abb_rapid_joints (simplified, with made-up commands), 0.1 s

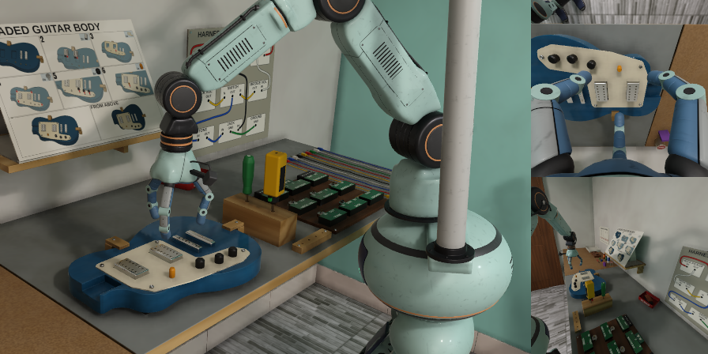R joints -33 30 93 -5 51 1, 438 290 129, 1 0 -100, 82 57 1, 88, tips 0 -52 146, 45 26 146, -45 26 146. Torso joints 290. Base. Camera 53 1299 626, 19 -92 -34, -97 -23 7
MoveAbsJ [-33.2,29.9,93.4,-5.0,50.7,1.1], v10, fine, tool0;
g_MoveTo 88.0;
Set_thumb [0.0,-52.3,146.4];
Set_index [45.1,25.9,146.4];
Set_middle [-44.9,25.7,146.4];
Set_torso [289.9];
Set_base [0.0,0.0,0.0];

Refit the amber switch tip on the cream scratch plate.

Stop;
